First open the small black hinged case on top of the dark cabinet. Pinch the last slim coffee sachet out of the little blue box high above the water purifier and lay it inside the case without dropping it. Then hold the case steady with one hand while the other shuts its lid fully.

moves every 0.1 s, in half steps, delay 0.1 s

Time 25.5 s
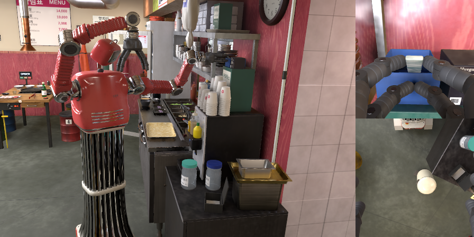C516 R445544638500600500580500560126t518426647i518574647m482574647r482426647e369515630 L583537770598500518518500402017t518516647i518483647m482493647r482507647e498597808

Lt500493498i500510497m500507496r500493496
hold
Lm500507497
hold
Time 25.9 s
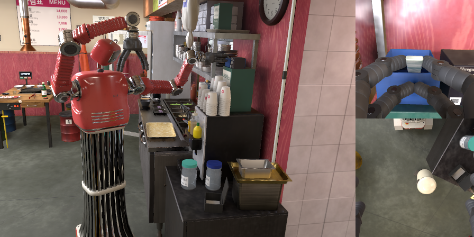C516 R445544638500600500580500560126t518426647i518574647m482574647r482426647e369515630 L583537770598500518518500402014t518514647i518484646m482494646r482506646e498597808

L497492501
L496486499
L491478499
L489472498
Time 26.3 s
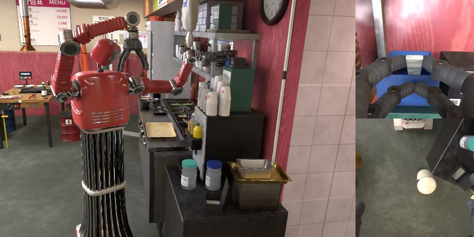C516 R445544638500600500580500560126t518426647i518574647m482574647r482426647e369515630 L582536770598500518518500402014t518514647i518484647m482494646r482506646e499597808

L485460497
L482450498
L478442497
L475438497500498500500
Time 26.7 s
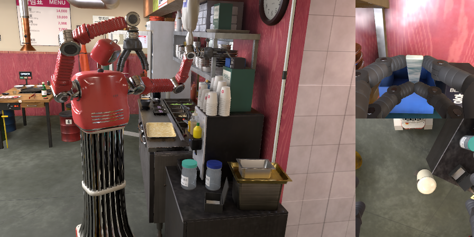C516 R445544638500600500580500560126t518426647i518574647m482574647r482426647e369515630 L579528769598500518518500402014t518514647i518484647m482494646r482506646e501592806

L478446497
L485462497
L493476500
hold
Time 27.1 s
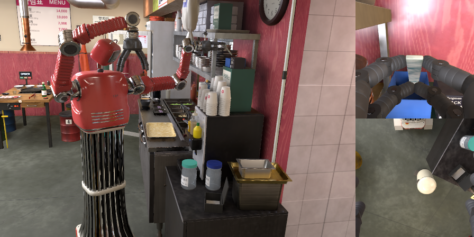C516 R445544638500600500580500560126t518426647i518574647m482574647r482426647e369515630 L576518768598500518518500402014t518514647i518484647m482494646r482506646e504585803

hold
hold
Rt500498499i500502499m500502499r500498499
Rt500491495i500509495m500509495r500491495
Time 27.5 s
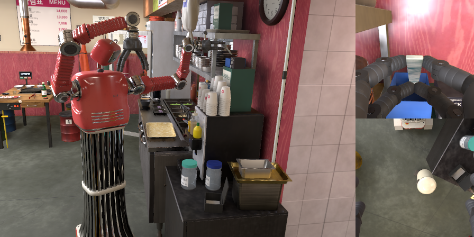C516 R445544638500600500580500560126t518426647i518574647m482574647r482426647e369515630 L576518769598500519519500402014t518514647i518484647m482494646r482506646e505585802

Rt500482488i500519489m500519489r500481489
Rt500477484i500524485m500524485r500476485
Rt500481485i500520486m500520486r500480486
Rt500490491i500512491m500512491r500488491
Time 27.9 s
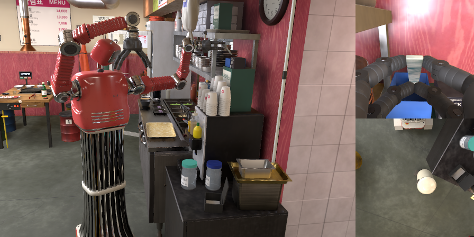C516 R445544638500600500580500560126t518405633i518594635m482594635r482406635e369515630 L576518769598500519519500402014t518514647i518484647m482494646r482506646e504585803

hold
hold
Lm500506497
R500504500502500501500t500503503i500496503m500496503r500504503 L495496497502502501500
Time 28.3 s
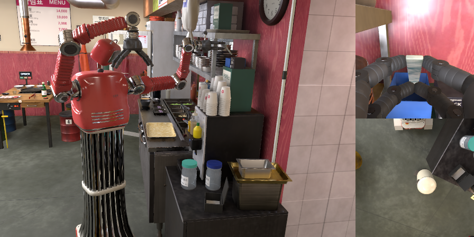C516 R445544638500600500580500560126t518399627i518602629m482602629r482398629e369515630 L576518769598500519519500402014t518514647i518484647m482494646r482506646e504585803

R502512501505500503500t500507506i500492505m500492505r500508505 L488494489503502502500
R509530501511502505500t500510508i500489507m500489507r500511507e507504497 L478492475505504506500
R516550501519504508500t500511508i500488507m500488507r500512507e513506499 L466492457508508510500
R522570500526506511500t500511508i500489507m500489507r500511507e521520488 L453490441513512513500
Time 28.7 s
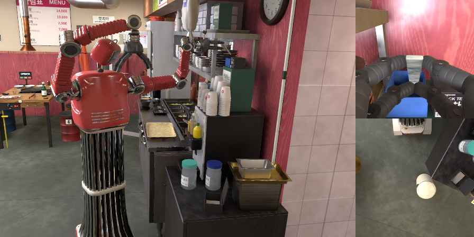C516 R447549639497600506580499560126t518407634i518593635m482593635r482407635e370516629 L573517765599503516516504401014t518514647i518484647m482494646r482506646e505583802

R527586499532508510500t500503503i500496503m500496503r500504503e531540465 L443490427516514516500
R532592495536510508500t500506503i500492504m500492504r500508504 L440490418518514520500
R536594490538512504500t500499500i500499501m500499501r500501501 L437492411520516521500
R534582489533512501500t500503502i500497502m500497502r500503502 L445496421516514519500e510442468
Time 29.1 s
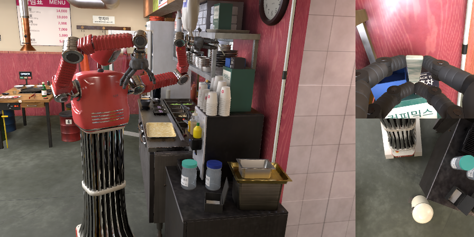C516 R453567639492595529584491553126t518416640i518584640m482584640r482416640e376523623 L561516749599513507505517402014t518514647i518484647m482494646r482506646e508574796

R529560493526512498500t500504502i500493503m500493503r500507503 L459500440513512516500
R524544497519512496500t500515506i500477508m500477508r500523508 L467500456511510512500
R521542498518510495500t500501501i500500501m500500501r500500501 L469502457511510512500e496458485
R528554490522514493500t500499501i500504500m500504500r500496500 L463506441513512513500e484440491
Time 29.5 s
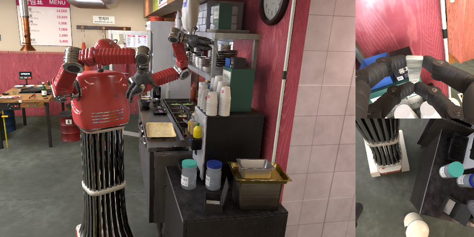C516 R459580638496588547588481543126t518424644i518571646m482571646r482429646e379534615 L552517736597523501494527404014t518514647i518484647m482494646r482506646e510564790

R537566484527520489500t500495499i500509497m500509497r500491497 L456510423516514519500e478426490
R545574484528524488500t500497499i500505498m500505498r500495498 L453516412520516524500e480422476
R547574484526526486500i500503498m500503498r500497498 L455522411522518525500e486432464
R549568485525526485500 L460530410522520525500e494446455
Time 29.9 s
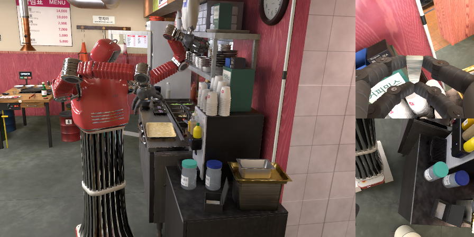C516 R467594635510578562591468526126t518419643i518581643m482581643r482419643e380545607 L543520720593536495481537409014t518514647i518484647m482494645r482506646e506550787

R549566485525528485500 L465536410522520525500e498452450
R551562486523530484500 L469538411522520525500e498458446
R552562485521532483500 L472544410522520525500e500466444
R551558486520534485500 L478550412522520525500
